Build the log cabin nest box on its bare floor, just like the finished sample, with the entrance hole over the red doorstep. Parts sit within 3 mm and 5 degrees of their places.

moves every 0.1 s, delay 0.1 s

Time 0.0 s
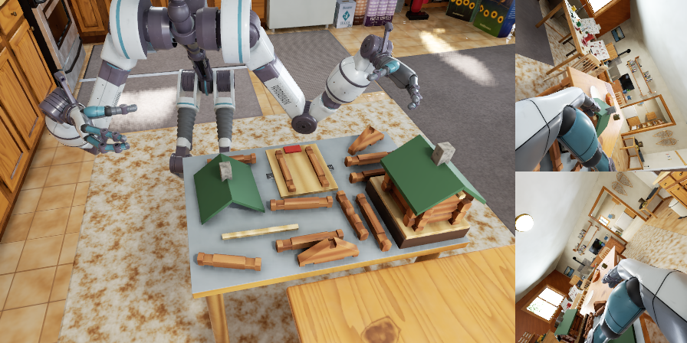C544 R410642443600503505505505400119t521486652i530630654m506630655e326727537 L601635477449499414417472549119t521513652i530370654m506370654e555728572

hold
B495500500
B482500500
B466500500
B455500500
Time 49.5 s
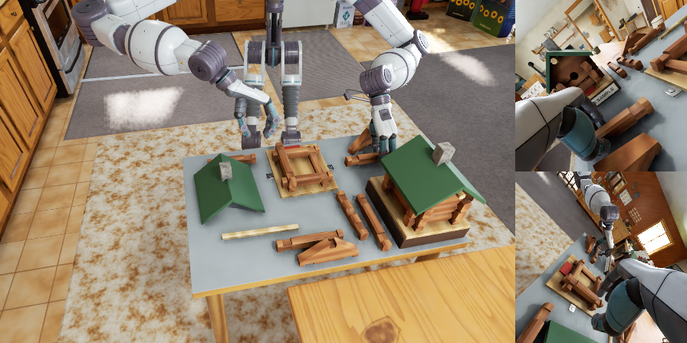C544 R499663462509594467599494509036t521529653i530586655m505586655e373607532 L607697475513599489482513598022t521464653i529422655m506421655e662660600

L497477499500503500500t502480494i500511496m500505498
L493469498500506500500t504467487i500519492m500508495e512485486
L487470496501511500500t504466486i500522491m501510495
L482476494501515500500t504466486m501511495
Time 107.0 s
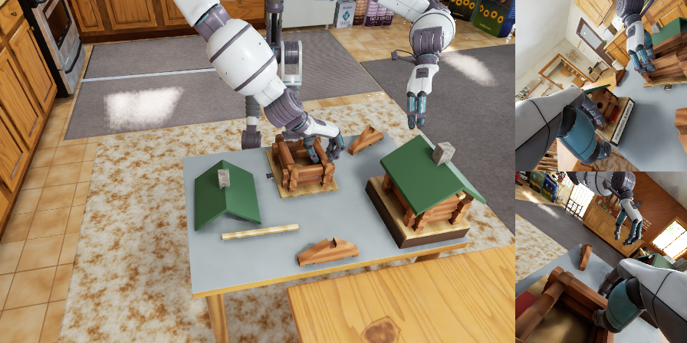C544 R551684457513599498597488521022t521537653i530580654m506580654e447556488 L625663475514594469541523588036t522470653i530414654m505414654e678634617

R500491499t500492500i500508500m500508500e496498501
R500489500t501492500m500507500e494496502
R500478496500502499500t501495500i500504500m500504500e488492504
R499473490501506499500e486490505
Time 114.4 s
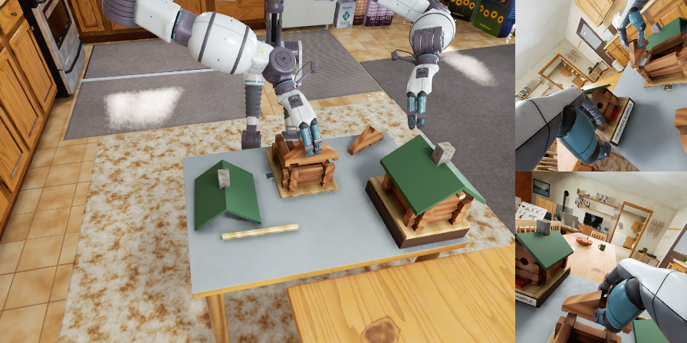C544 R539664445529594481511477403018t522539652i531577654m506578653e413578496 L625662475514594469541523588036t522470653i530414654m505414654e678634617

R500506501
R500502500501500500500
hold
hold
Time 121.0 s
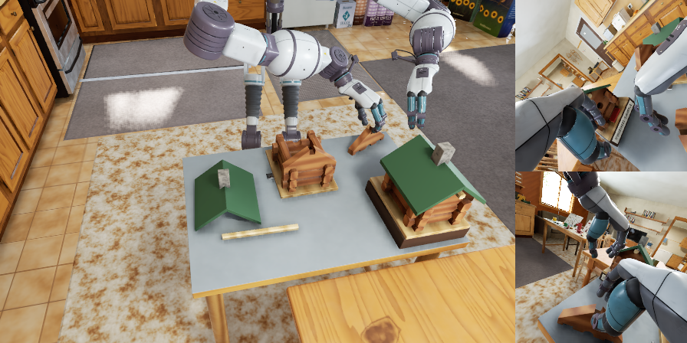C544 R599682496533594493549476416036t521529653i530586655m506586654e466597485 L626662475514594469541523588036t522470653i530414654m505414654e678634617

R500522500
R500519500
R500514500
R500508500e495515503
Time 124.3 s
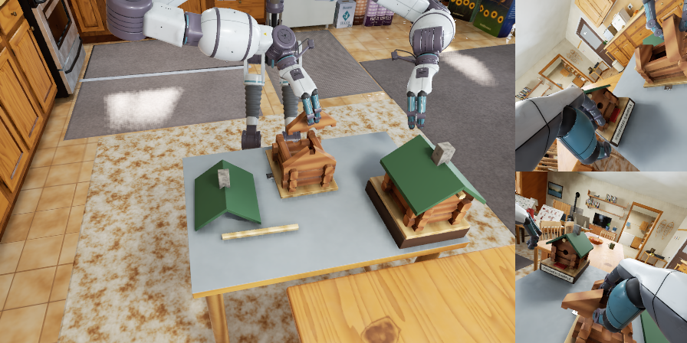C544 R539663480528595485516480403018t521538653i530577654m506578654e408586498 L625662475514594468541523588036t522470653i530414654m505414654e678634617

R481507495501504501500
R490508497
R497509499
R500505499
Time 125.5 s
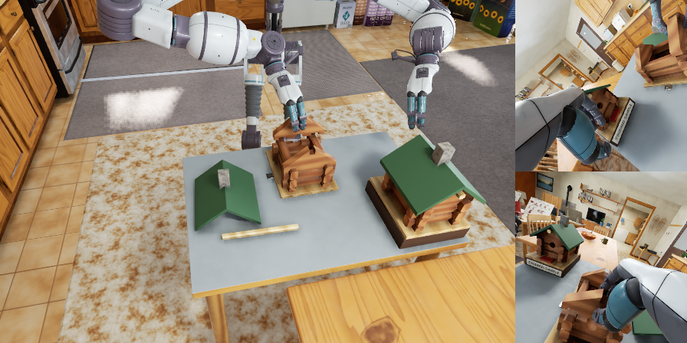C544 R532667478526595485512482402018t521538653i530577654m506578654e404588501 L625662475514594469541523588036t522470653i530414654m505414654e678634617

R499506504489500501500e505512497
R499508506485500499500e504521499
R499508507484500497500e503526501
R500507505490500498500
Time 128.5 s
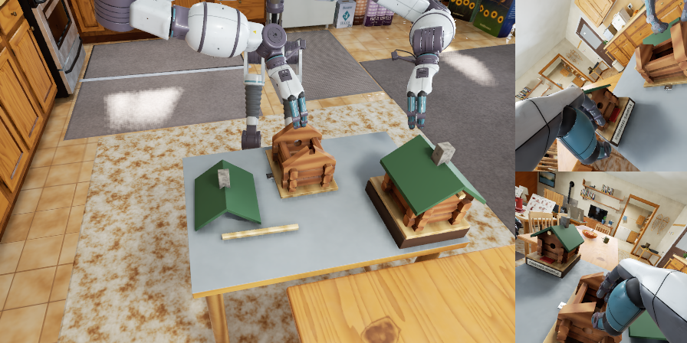C544 R531659475523597488513485402033t521531653i530585655m506584654e404577501 L625662475514594469541523588036t522470653i530414654m505414654e678634617

R487504456502500504500e496490503
R486513453502500504500e499496501
R486514452502500504500e500498500
R486515454502500504500e504499498
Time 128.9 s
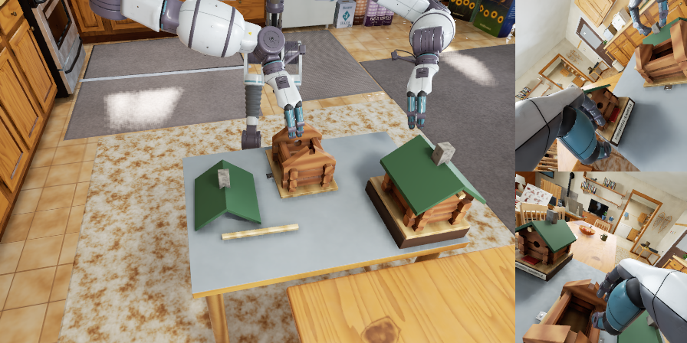C544 R526660459518598491514489402032t521532653i530585655m506584654e403574502 L625662475514594469541523588036t522470653i530414654m505414654e678634617

R486515454501501504500e507500496
R486515454501501504500e509501495
R486515454501500504500e511501494
R487516454501500504500e512502493
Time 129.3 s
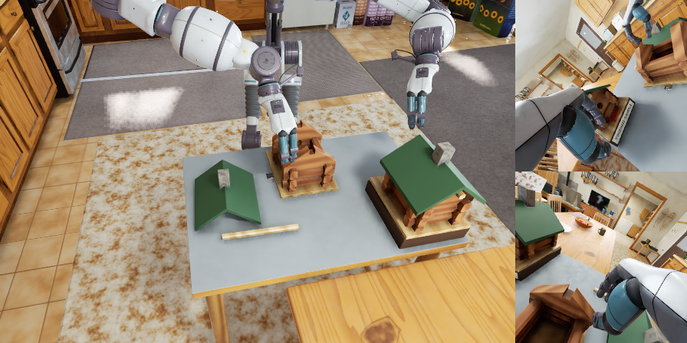C544 R520666438512599495514493401032t521532653i530585655m506584654e405574500 L625662475514594469541523588036t522470653i530414654m505414654e679634617

R487517454501500504500e514504492
R487519455501500504500e517507491
R487521457501500504500e518509491
R488525460501500504500e520513490
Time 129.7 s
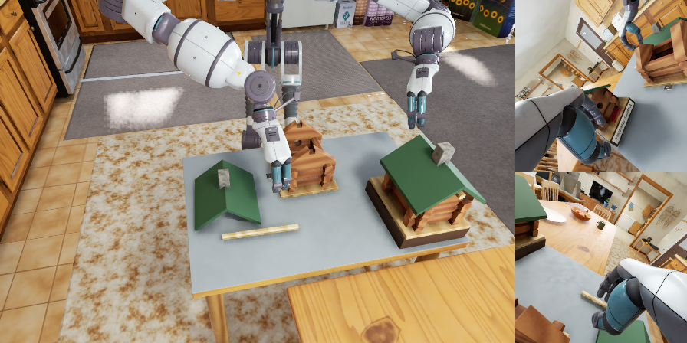C544 R512675416505600498515497401032t521532653i530585655m506584654e414576495 L625662475514594469541523588036t522470653i530414654m505414654e679634617

R489528464500500503500e519516491
R492530473500501502500e516518493
R494528480500501502500e515517494
R496528489
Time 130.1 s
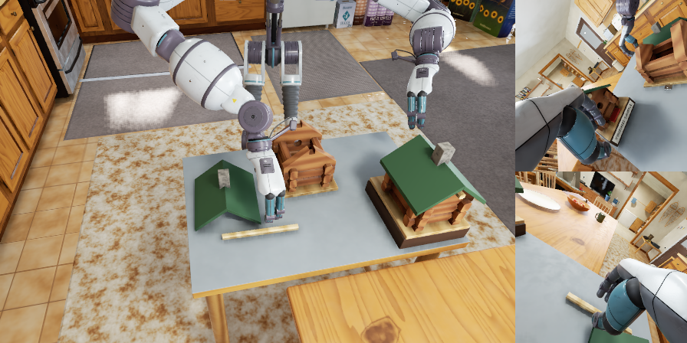C544 R508685403501600500515500401032t521532653i530585655m506584654e420581493 L625662475514594469541523588036t522470653i530414654m505414654e679634617

R498522494
R499517498
R500511499
R500506501
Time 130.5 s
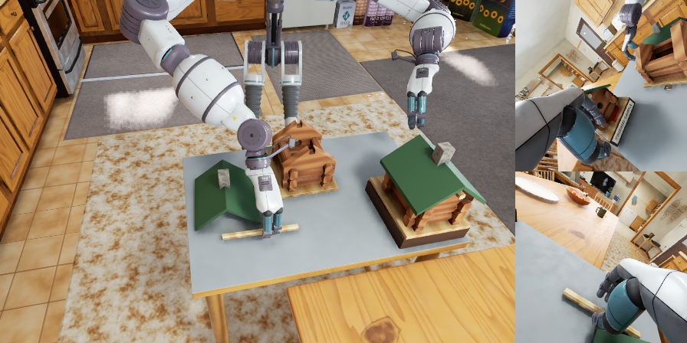C544 R507695399500600500514500401032t521532653i530585655m506584654e424588491 L625662475514594469541523588036t522470653i530414654m505414654e679634617

hold
hold
hold
hold
hold
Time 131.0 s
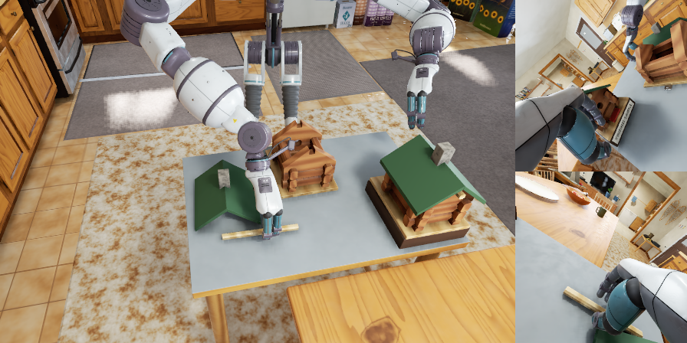C544 R507697400500600500514500401032t521532653i530585655m506584654e424589491 L625662475514594469541523588036t522470653i530414654m505414654e678634617

hold
R501504499
R501507499
R501510499
R501510499500499500500e504503499
R500509500
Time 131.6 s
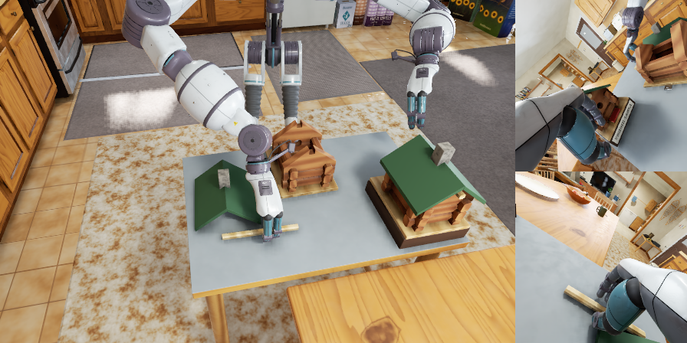C544 R507699399500600500514500401032t521532653i530585655m506584654e424591491 L625662475514594469541523588036t522470653i530414654m505414654e678634617

R500505500
hold
hold
Rt500499500i500499500
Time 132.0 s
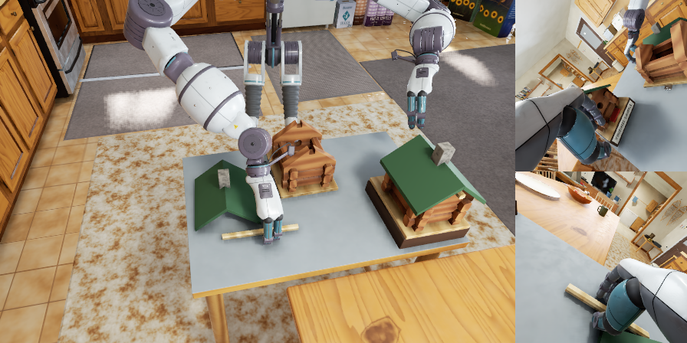C544 R507701399500600500515500401032t521532653i530585655m506584654e425592491 L625662475514594469541523588036t522470653i530414654m505414654e678634617

hold
Rt500501500i500498500m500498500
Rt500505500i500494500m500495500
Rt500509500i500491500m500492500
Rt500511500i500489500m500490500
Rt501505499i500495499m500498500
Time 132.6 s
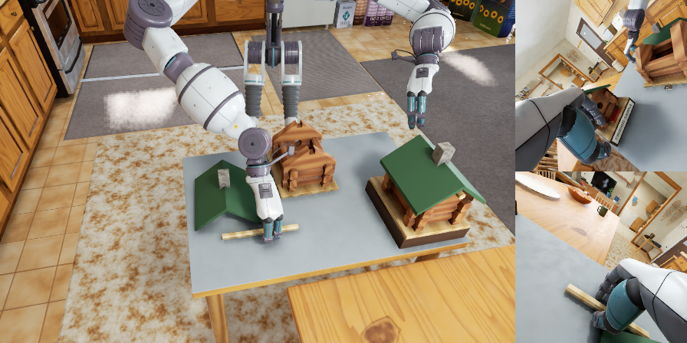C544 R507701399500600499515499401024t521536653i530580655m506580655e425592491 L625662475514594469541523588036t522470653i530414654m505414654e678634617

Rt502519494i500485495m500493497
Rt504532487i499478491m501489495
Rt504535485i499476490m501487495
R500501501
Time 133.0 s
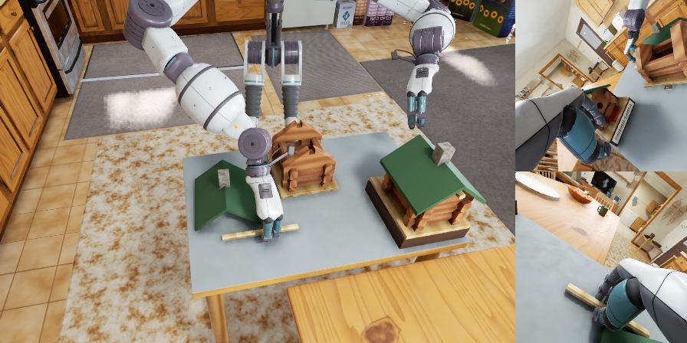C544 R507701399500600500515500401010t521543652i530573654m506574654e425592491 L625662475514594469541523588036t522470653i530414654m505414654e678634617

R500495501
R500487501
R500475501
R500465502500499500500e492476502
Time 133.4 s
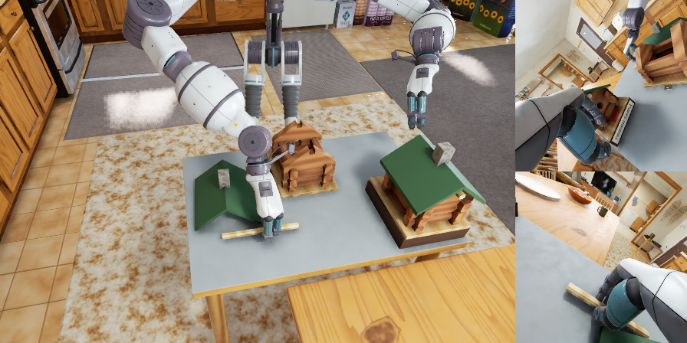C544 R507699399500600500515500401009t521544652i529573654m506574654e424590491 L625662475514594469541523588036t522470653i530414654m505414654e678634617

R502456505500496500500e490468503
R504452511501493500500e488466505
R506452517501489500500e484468508
R508454521501486500500e483468510
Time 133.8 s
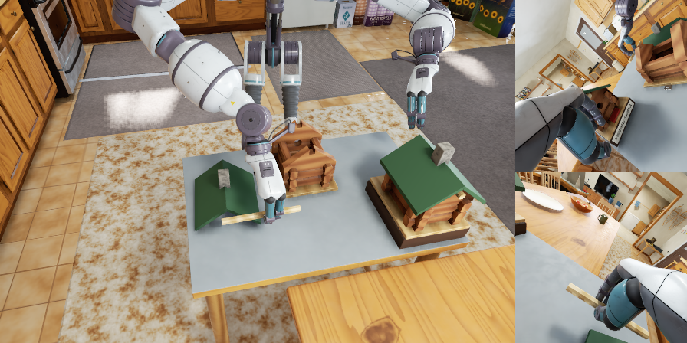C544 R508681402500600499521500402009t521544652i529573654m506574654e420578493 L625662475514594469541523588036t522470653i530414654m505414654e678634617

R510464526501483500500
R510471527501482500500
R510479528501481500500
R510483527501481500500e489485508
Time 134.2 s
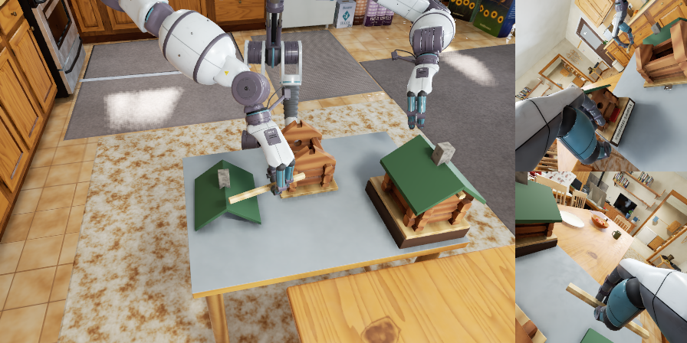C544 R512664412499600499543499410009t521544652i529573654m506574654e413567497 L625662475514594469541523588036t522470653i530414654m505414654e678634617

R511488528501481500500e492489506
R511490527501482499500e491493506
R510493527501482499500
R510495527501481500500
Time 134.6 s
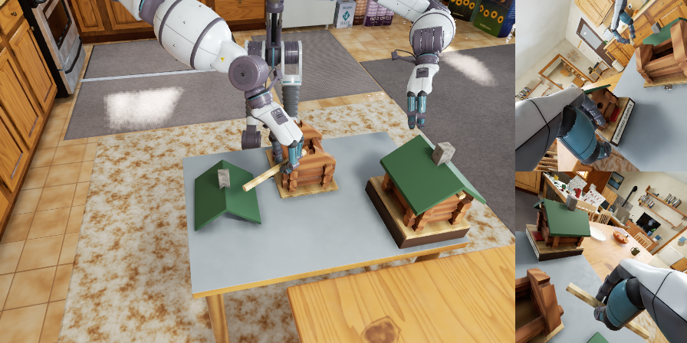C544 R517658424500600499567499425009t521544652i529573654m506574654e408562500 L625662475514594469541523588036t522470653i530414654m505414654e678634617

R511496528501481500500
R511498528501482500500
R511498527501482499500e494508502
R511499527501481499500e496508501
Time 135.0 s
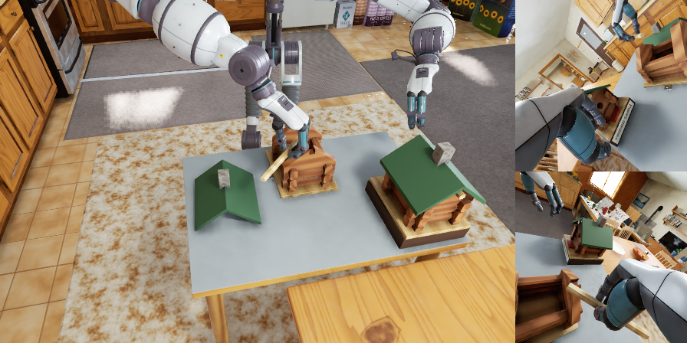C544 R522656436499600499585500447009t521544652i529573654m506574654e405563502 L625662475514594469541523588036t522470653i530414654m505414654e678634617

R511499527501481500500m500488494e496513500
R511499528501481500500e498514499
R511499527501481500500
R511498527501482500500
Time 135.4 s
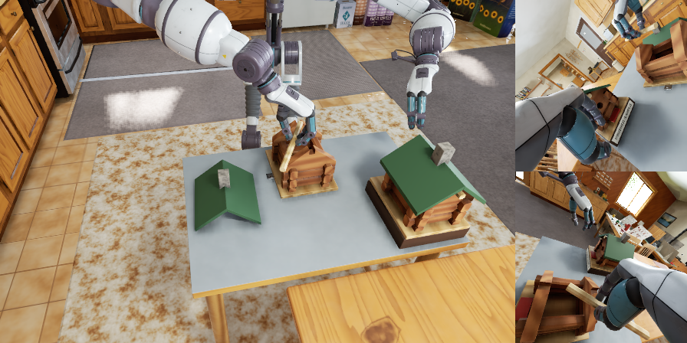C544 R526655448500600499596499472009t521544652i529573654m505574654e404568502 L625662475514594469541523588036t522470653i530414654m505414654e678634617

R510499527501482500500
R510498526501483499500
R509499523501484499500e503511497
R508502520501486500500e506507496
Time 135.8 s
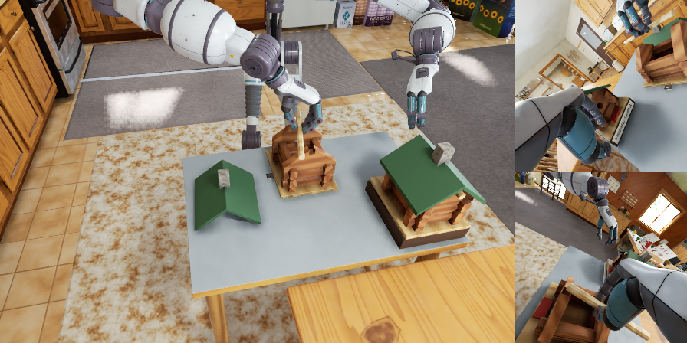C544 R531654460501600499600499499009t521544652i529573654m505574654e404573501 L625662475514594469541523588036t522470653i530414654m505414654e678634617

R507504516500489500500
R506506512500492500500
R503510508501495500500
R501509502
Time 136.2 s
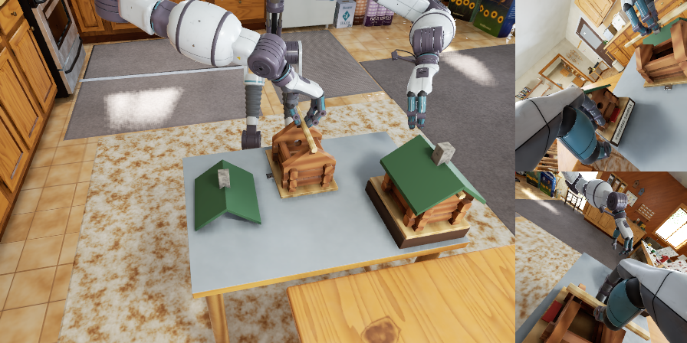C544 R534656467501600499599499516009t521544652i529573654m505574654e406577500 L625662475514594469541523588036t522470653i530414654m505414654e678634617

R500506500
hold
hold
hold
hold
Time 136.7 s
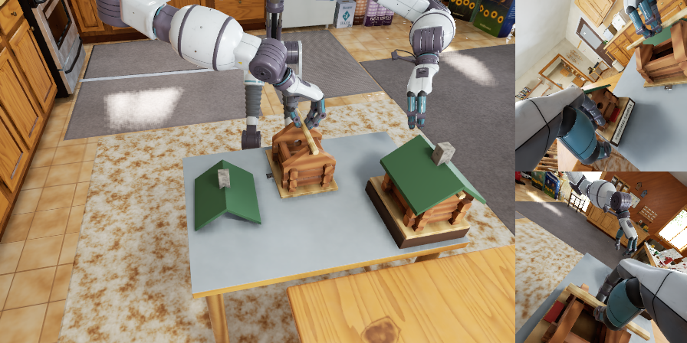C544 R535658468501600499598499518009t521544652i529573654m505574654e407579499 L625662475514594469541523588036t522470653i530414654m505414654e678634617

hold
R501503499500499502500t503533486m501488494
R501507499501499503500
R501509500501499502500
R500509500
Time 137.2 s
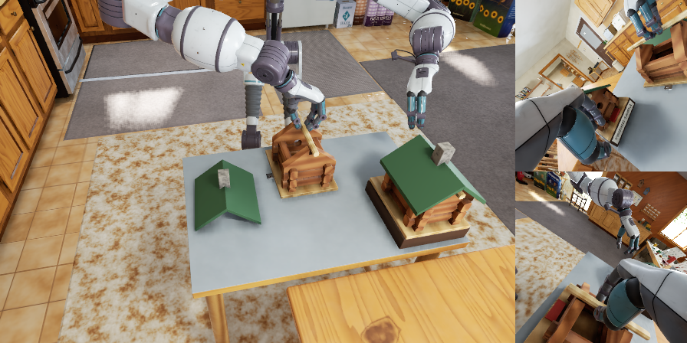C544 R535660467499600500598501519009t521543652i529573654m505574654e408579498 L625662475514594469541523588036t522470653i530414654m505414654e678634617

R500508500
R500508500e502500499
R500506501e502499499
R501504500
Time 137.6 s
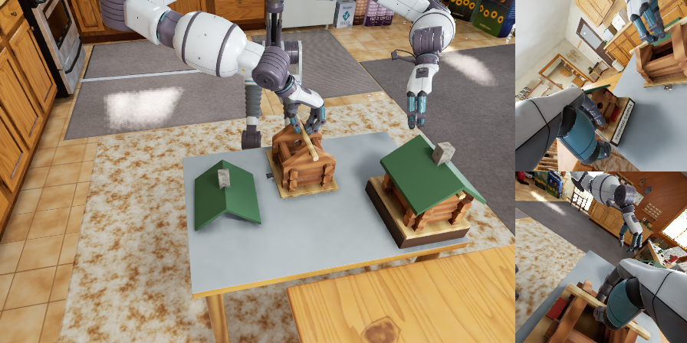C544 R535664467498600500598501519009t521543652i529573654m505573654e409581498 L625662475514594469541523588036t522470653i530414654m505414654e678634617

hold
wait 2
R500501500t501517494i500489496m501494497
Rt500499500i500499500m500499500
Ri500501500m500501500
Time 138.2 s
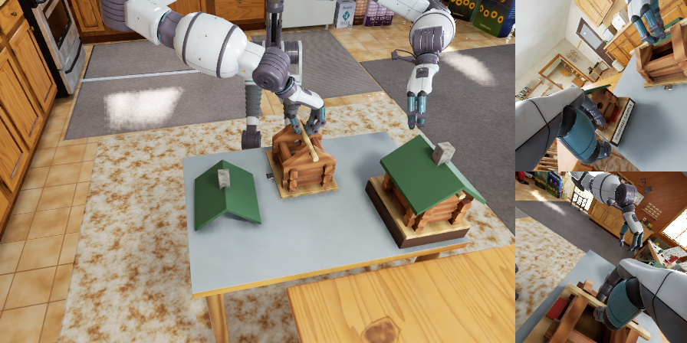C544 R535664468499600500598501519010t521543652i529573654m505574653e410581498 L625662475514594469541523588036t522470653i530414654m505414654e678634617

hold
R499499500t500501500i500501500m500501500
R499497500t500500499i500501500m500501500
R500494500t500496500i500505500m500505500
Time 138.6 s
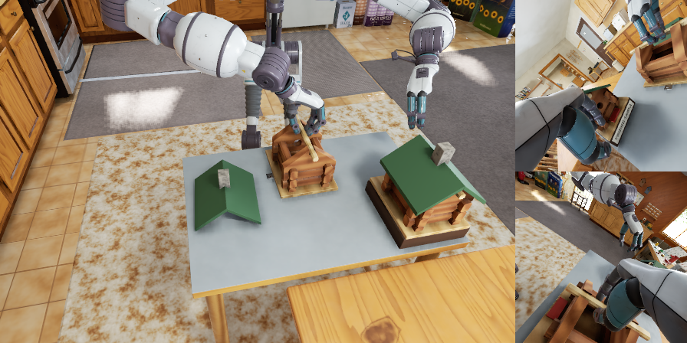C544 R535664468499600500598501519014t521541653i529575654m505575654e409581498 L625662475514594469541523588036t522470653i530414654m505414654e678634617

R500489499t500490500i500510500m500510500
R494482496499500500500t501487501i501512500m500512500
R486478492498500499500t501487501i501512501m501512501
R473485484496501497500i501507500e476497514
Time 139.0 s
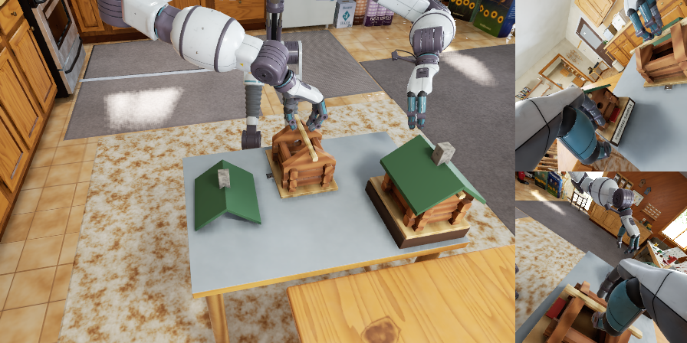C544 R533658466499600499598501519035t521530653i529586654m505586654e408579498 L626662475514594469541523588036t522470653i530414654m505414654e678634617

R461495476495501495500t500496500m501503500e468504519
R456501473495501495500e466511522
R456505472495501495500e470515521
R457505472495501495500e471514522
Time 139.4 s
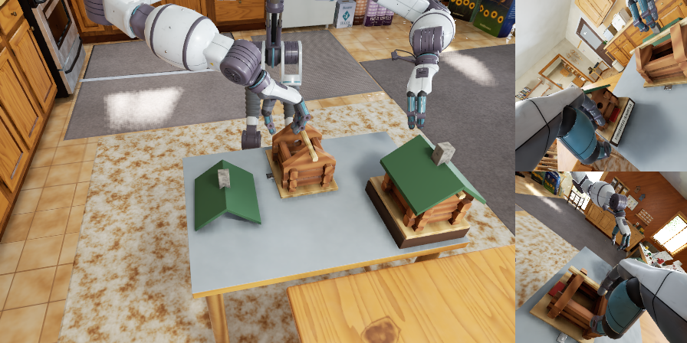C544 R517656456506599492598496518046t522525653i530591654m506591654e395580506 L625662475514594468541523588036t522470653i530414654m505414654e678634617

R457507474495502495500e473516522
R457504473494502495500e475514522
R456505473494501496500e479514520
R457506474494501496500e482514519
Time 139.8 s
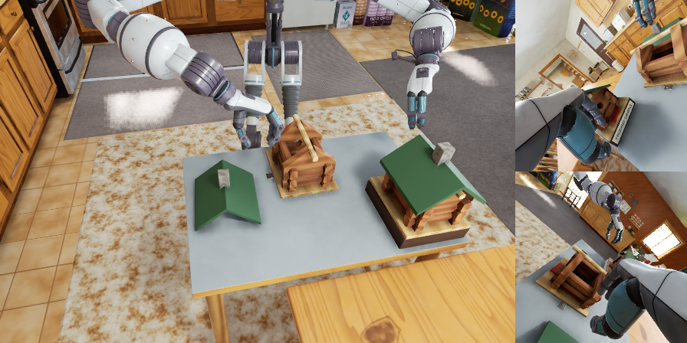C544 R498658444513598483598490517046t522525653i530591654m506591654e384587516 L625662475514594469541523588036t522470653i530414654m505414654e679634617

R459506475495501496500e485513517
R464506477495501496500e488512514
R470507481496501497500e491511511
R476508485497501498500e494509508
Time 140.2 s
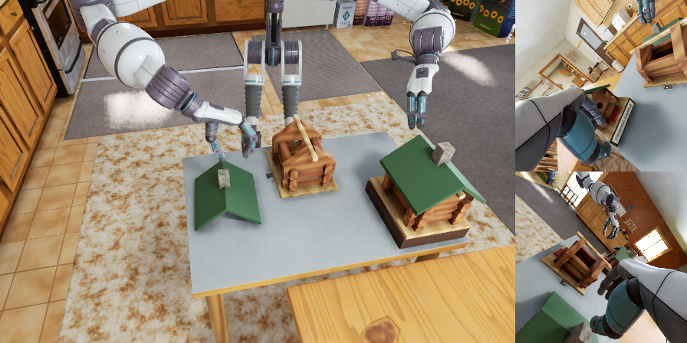C544 R481661433519595475597485516046t522525653i530591654m506591654e377593524 L625662475514594469541523588036t522470653i530414654m505414654e678634617

R482509489497501498500e496508505
R490510493
R496508497
R499504499
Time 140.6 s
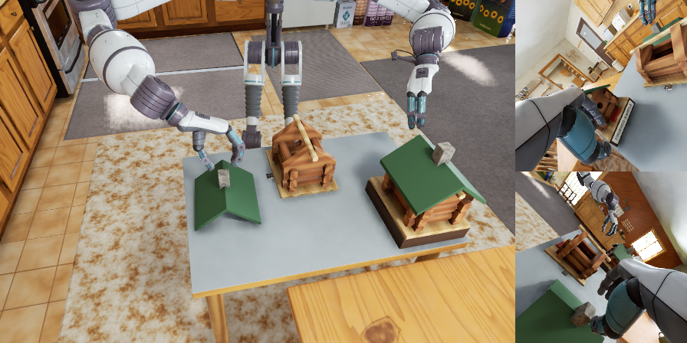C544 R474664429521594473597483516046t522525653i530591654m506591654e375597526 L625662475514594469541523588036t522470653i530414654m505414654e679634617

hold
hold
hold
R500505500
R500511499
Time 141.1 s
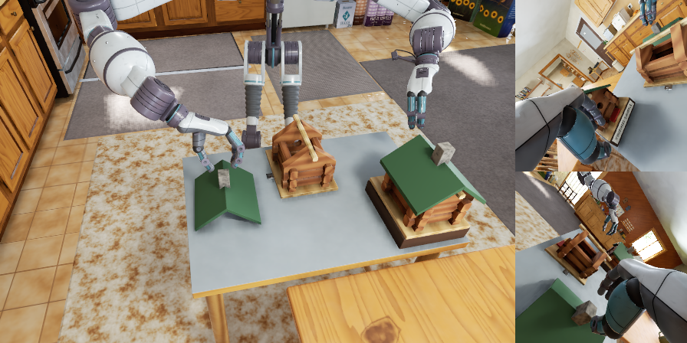C544 R474665429521594472597483516046t522525653i530591654m506591654e375597526 L625662475514594469541523588036t522470653i530414654m505414654e679634617

R500516499
R500517500
R500517501
R500514500e502504499
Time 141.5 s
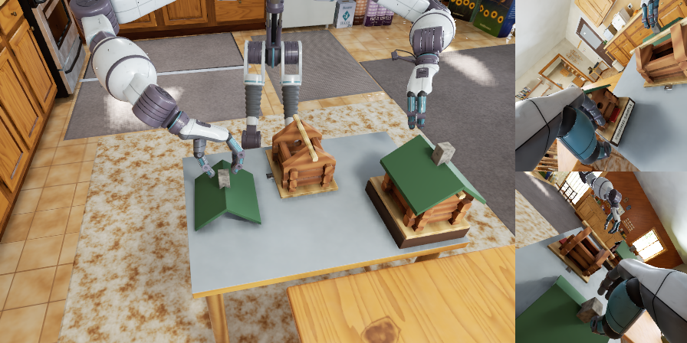C544 R474672429521594472597483516046t522525653i530591654m506591654e376602526 L625662475514594469541523588036t522470653i530414654m505414654e679634617

R500511500e502502499
R500506500e501502499
Re500500500
R500501500
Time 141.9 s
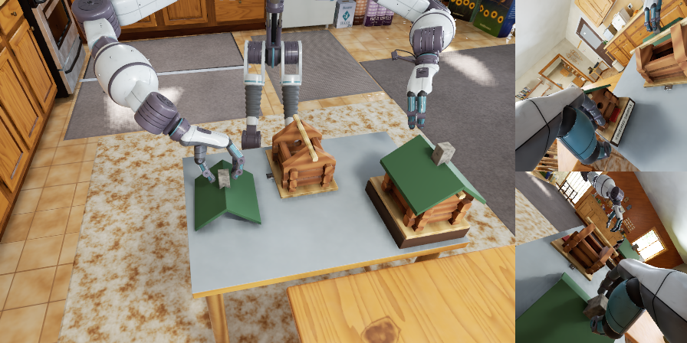C544 R474676429521594472597483516046t522525653i530591654m506591654e377602525 L625663475514594469541523588036t522470653i530414654m505414654e679634617

hold
hold
Rt500502500i500499500m500499500
Rt500506500i500496500m500496500
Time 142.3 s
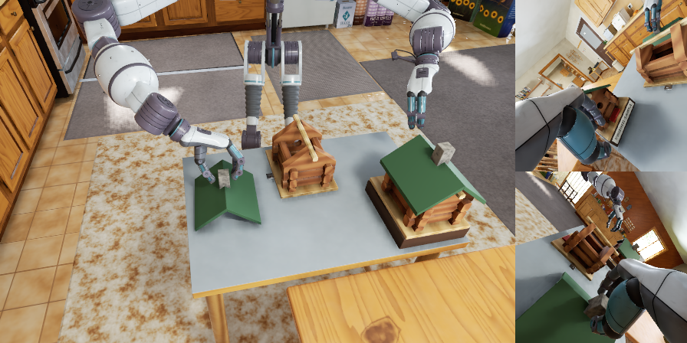C544 R474676429521594472597483516046t522525653i530591654m506591654e377602525 L625662475514594469541523588036t522470653i530414654m505414654e678634617

Rt500509500i500492500m500492500
Rt500511500i500490500m500490500
Rt500502500i500499500m499500500
Rt501511497i500494498m500498499
